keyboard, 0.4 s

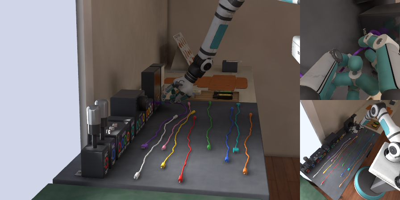R 88 484 2117, -59 80 11, -7 -19 98, 31, tips 0 15 123, 31 -4 149, 27 24 150, 16 -11 102, 22 8 79. Base. Camera 519, 0 21 98, 100 0 0

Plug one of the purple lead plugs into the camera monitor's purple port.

> z8 index -10 8 0 middle -8 -8 1
